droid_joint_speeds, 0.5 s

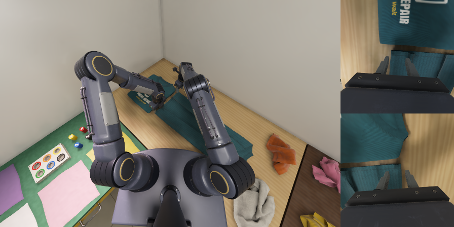R joints -24 83 -41 42 30 60 132, 672 -39 832, 9 10 -99, 77 -64 0, 44. L joints -1 54 14 101 -62 44 -68, 481 119 831, 9 11 -99, 77 -64 0, 46. Torso joints 547. Base. Head 3 60. Camera 41 4 1544, 49 3 -87, 5 -100 0

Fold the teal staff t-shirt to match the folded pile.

[0.10, 0.14, 0.06, -0.11, 0.03, -0.02, -0.01, 0.60, -0.02, 0.13, -0.15, 0.05, -0.22, -0.26, 0.22, 0.58, 0.000, 0.000, 0.000, 0.000, 0.00, 0.00]
